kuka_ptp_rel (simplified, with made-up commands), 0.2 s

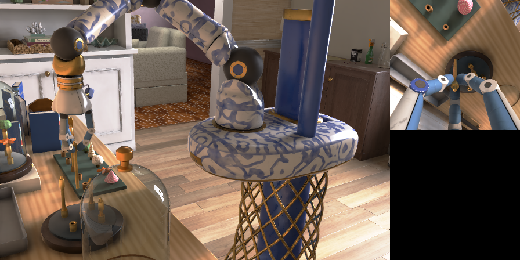R joints -128 -52 -115 102 -54 63 -74, 523 -63 184, 0 0 -100, -29 96 0, 7, tips 0 -11 146, 10 6 146, -11 6 146. Torso joints 586. Base. Camera 731 856 547, -49 -81 -33, -86 51 4

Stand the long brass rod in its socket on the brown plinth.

PTP_REL {A1 -6.38, A2 -0.35, A3 0.07, A4 -3.49, A5 1.28, A6 2.56, A7 2.50}
GRIP(0.0)
